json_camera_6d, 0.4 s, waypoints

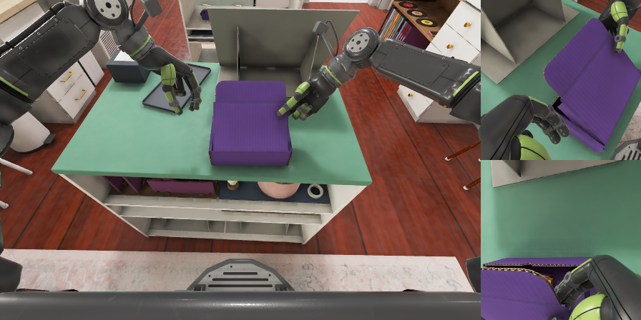R 106 -123 549, -78 62 -2, 3 7 100, 5, tips 15 33 124, 23 55 125, 6 52 125, -10 42 57, -21 41 52. L -130 -128 497, 20 92 34, -54 39 -74, 32, tips 15 -23 124, 23 -70 125, 6 -70 125, -10 -41 66, -22 -39 60. Base. Head 0 55. Camera 1225, 0 -57 -82
{"right": {"position": [0.106, -0.123, 0.549], "rotation": [-0.619, -0.781, 0.075, 0.030, 0.072, 0.997], "gripper": 0.005, "thumb": [0.015, 0.033, 0.124], "index": [0.023, 0.055, 0.125], "middle": [0.006, 0.052, 0.125], "ring": [-0.010, 0.042, 0.057], "little": [-0.021, 0.041, 0.052]}, "left": {"position": [-0.130, -0.128, 0.497], "rotation": [0.815, 0.040, -0.578, -0.545, 0.394, -0.740], "gripper": 0.032, "thumb": [0.015, -0.023, 0.124], "index": [0.023, -0.070, 0.125], "middle": [0.006, -0.070, 0.125], "ring": [-0.010, -0.041, 0.066], "little": [-0.022, -0.039, 0.060]}, "base": [0.000, 0.000, 0.000], "head": [0.000, 0.960]}

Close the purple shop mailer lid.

{"right": {"position": [0.106, -0.123, 0.549], "rotation": [-0.619, -0.782, 0.076, 0.030, 0.073, 0.997], "gripper": 0.000, "thumb": [0.015, 0.039, 0.122], "index": [0.023, 0.054, 0.124], "middle": [0.006, 0.048, 0.123], "ring": [-0.010, 0.042, 0.057], "little": [-0.021, 0.041, 0.052]}, "left": {"position": [-0.125, -0.127, 0.485], "rotation": [0.703, 0.300, -0.645, -0.704, 0.419, -0.573], "gripper": 0.032, "thumb": [0.015, -0.023, 0.124], "index": [0.023, -0.070, 0.125], "middle": [0.006, -0.070, 0.125], "ring": [-0.010, -0.040, 0.065], "little": [-0.021, -0.039, 0.059]}, "base": [0.000, 0.000, 0.000], "head": [0.003, 0.960]}
